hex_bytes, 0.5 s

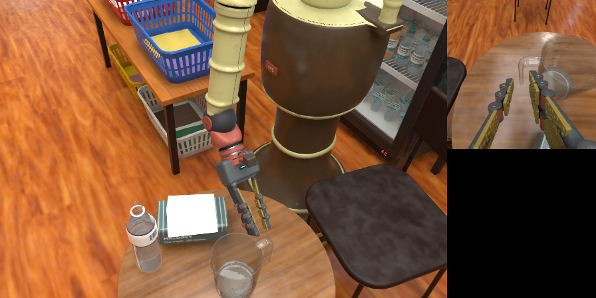R 94 811 554, 35 70 -62, -84 -5 -54, 28. Camera 1503, 1 70 71, 100 -1 0

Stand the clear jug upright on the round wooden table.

8828085CD800800800CAA
